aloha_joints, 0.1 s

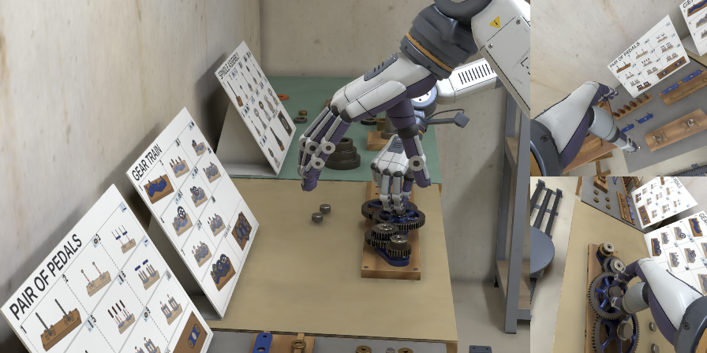R joints 85 96 -104 105 121 -52 -68, 389 -436 86, -1 -1 -100, 49 87 -1, 17, tips 14 30 124, 24 62 125, 6 63 125, -10 42 56, -22 41 51. L joints 99 75 -55 119 88 -100 42, 440 337 418, 0 0 -100, -100 0 0, 96, tips 15 12 123, 21 -106 124, 4 -106 125, -13 -107 122, -28 -104 102. Torso joints 711. Base. Camera 422 1222 727, 13 -93 -33, -99 -13 -2
[1.735, 1.305, -0.968, 2.080, 1.530, -1.748, 0.735, 1.00, 0.015, 0.012, 0.123, 0.021, -0.106, 0.124, 0.004, -0.106, 0.125, -0.013, -0.107, 0.122, -0.028, -0.104, 0.102, 1.480, 1.679, -1.821, 1.840, 2.109, -0.911, -1.188, 0.18, 0.014, 0.030, 0.124, 0.024, 0.062, 0.125, 0.006, 0.063, 0.125, -0.010, 0.042, 0.056, -0.022, 0.041, 0.051, 0.711, 0.000, 0.000, 0.000]

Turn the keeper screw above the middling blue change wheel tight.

[1.724, 1.306, -0.960, 2.082, 1.527, -1.747, 0.735, 1.00, 0.015, 0.012, 0.123, 0.021, -0.106, 0.124, 0.004, -0.106, 0.125, -0.013, -0.107, 0.122, -0.028, -0.104, 0.102, 1.498, 1.774, -1.858, 1.992, 1.829, -0.684, -0.663, 0.03, 0.016, 0.041, 0.121, 0.023, 0.056, 0.124, 0.006, 0.059, 0.124, -0.010, 0.042, 0.056, -0.021, 0.040, 0.052, 0.712, 0.000, 0.000, 0.000]
